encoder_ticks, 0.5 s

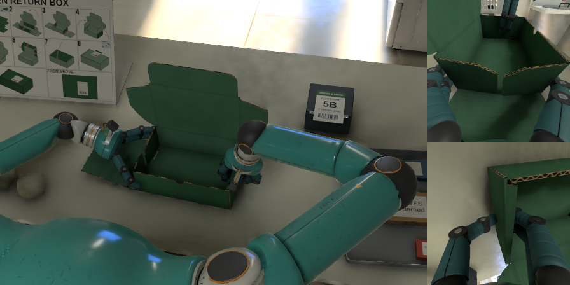R joints 100 68 -82 114 76 -58 -13, 514 -129 36, 22 23 -95, 4 97 25, 3, tips 0 -10 141, 12 9 145, -12 11 145. L joints 59 55 -39 82 133 -58 2, 531 103 34, 0 -94 -34, -100 0 -3, 126, tips 0 90 135, 12 -88 137, -12 -84 140. Torso joints 381. Base. Camera -245 -333 1061, 63 21 -75, 25 -97 -6
3185,2817,1112,3344,2910,1384,1904,3,0,-10,141,12,9,145,-12,11,145,2717,2675,1603,2979,3558,1384,2067,126,0,90,135,12,-88,137,-12,-84,140,381,0,0,2048

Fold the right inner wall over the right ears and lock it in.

3182,2814,1111,3340,2912,1385,1903,0,0,10,131,12,-8,136,-12,-8,137,2714,2688,1614,2982,3565,1367,2066,126,0,96,130,12,-94,133,-12,-90,135,380,0,0,2048
